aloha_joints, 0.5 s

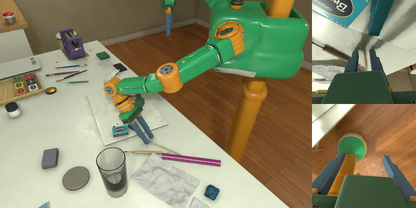R joints 117 42 -85 110 -62 104 -108, 308 -132 258, 0 0 -100, 0 -100 0, 80. L joints 64 37 -77 46 72 -108 -9, 312 331 17, -54 17 -82, -31 -95 0, 22. Torso joints 737. Camera 166 872 630, 16 -76 -63, -98 -20 -1
[1.115, 0.653, -1.342, 0.811, 1.248, -1.883, -0.164, 0.28, 2.048, 0.729, -1.487, 1.914, -1.090, 1.815, -1.881, 1.00, 0.737]

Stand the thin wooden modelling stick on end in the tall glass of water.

[1.109, 0.655, -1.340, 0.812, 1.246, -1.877, -0.164, 0.28, 2.048, 0.728, -1.487, 1.913, -1.090, 1.815, -1.882, 1.00, 0.737]
